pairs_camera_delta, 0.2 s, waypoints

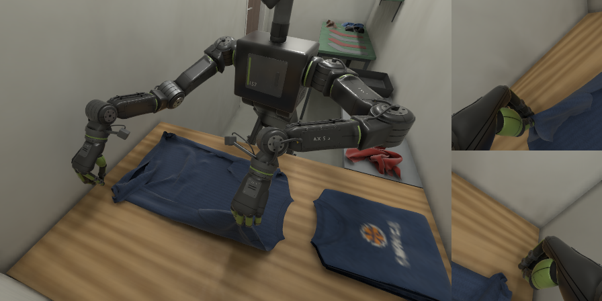R -404 97 700, -1 72 69, -49 60 -64, 0, tips 13 45 122, 24 50 126, 3 51 126, -13 51 122, -28 53 109. L 41 177 582, -2 73 68, 49 -59 64, 0, tips 16 -40 125, 22 -53 127, 6 -49 126, -12 -47 121, -28 -49 109. Base. Camera 675, 2 -73 -69

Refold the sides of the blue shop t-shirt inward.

R: thumb thumb_x=+0 thumb_y=+0 thumb_z=+1 index index_x=+0 index_y=-1 index_z=+0 middle middle_x=+0 middle_y=+0 middle_z=+0 ring ring_x=+0 ring_y=+0 ring_z=+0 little little_x=+0 little_y=+0 little_z=+0 | L: position x=+0 y=+0 z=+0 thumb thumb_x=+5 thumb_y=-37 thumb_z=-20 index index_x=-3 index_y=+24 index_z=-11 middle middle_x=-1 middle_y=+12 middle_z=-7 ring ring_x=+0 ring_y=+0 ring_z=+0 little little_x=+0 little_y=-1 little_z=+0 | base forward=+0 left=+0 turn_left=+0.0
